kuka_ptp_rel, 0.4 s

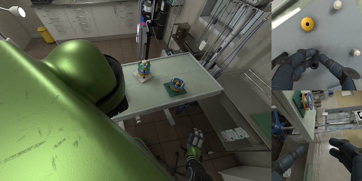R joints -24 -35 144 0 -68 0, 407 -71 198, 90 40 -17, 16 7 99, 49, tips 0 -34 145, 12 33 146, -12 33 146. L joints 83 30 68 28 -75 129, 201 814 41, -6 -4 -100, 84 54 -7, 6, tips 0 12 146, 12 -11 147, -12 -11 147. Torso joints 655. Base. Head 52 57. Camera 74 58 812, 34 43 -84, 79 -62 0

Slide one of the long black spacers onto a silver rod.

L: PTP_REL {A1 0.02, A2 0.09, A3 1.70, A4 -0.20, A5 -1.58, A6 0.83}
L: GRIP(0.0)
L: SET_thumb({thumb_x 0.0, thumb_y -7.1, thumb_z -2.5})
L: SET_index({index_x 0.0, index_y 4.3, index_z -1.6})
L: SET_middle({middle_x 0.0, middle_y -1.6, middle_z -0.6})
